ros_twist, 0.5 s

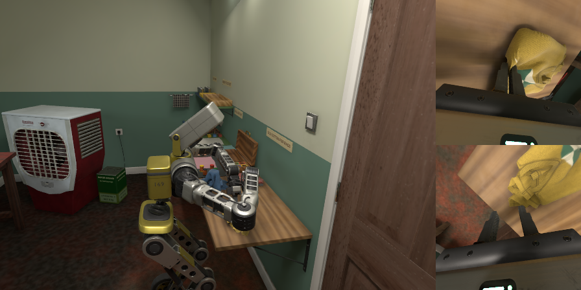R 326 -188 871, -11 2 -99, 45 89 -3, 38. L 342 13 779, 1 -42 -91, 1 -91 42, 5. Base. Camera -30 -1246 1570, 19 93 -31, 98 -19 3

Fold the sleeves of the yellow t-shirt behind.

right_twist: {linear: {x: 0.003, y: -0.005, z: -0.020}, angular: {x: -0.04, y: -0.03, z: -0.67}}
right_gripper: {position: 0.038}
left_twist: {linear: {x: 0.000, y: 0.000, z: 0.000}, angular: {x: 0.00, y: 0.00, z: 0.00}}
left_gripper: {position: 0.000}
cmd_vel: {linear: {x: 0.000, y: 0.000}, angular: {z: 0.000}}
